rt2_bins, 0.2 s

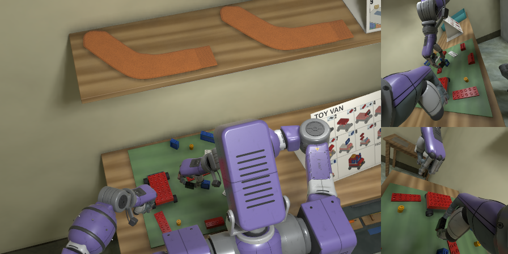R 448 77 869, 0 1 -100, 53 85 1, 15, tips 15 26 124, 16 67 125, 7 44 63, -10 42 56. L 379 242 891, 0 0 -100, -50 87 0, 0, tips 21 -44 80, 18 -47 124, 6 -44 74, -10 -40 66. Base. Camera -371 313 2361, 57 -16 -81, -28 -96 0

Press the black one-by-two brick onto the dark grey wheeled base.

0 144 145 134 127 127 156 255 128 128 128 128 128 128 128 128 128 128 128 128 139 116 126 118 122 113 255 128 128 128 128 128 128 128 128 128 128 128 128 128 128 128
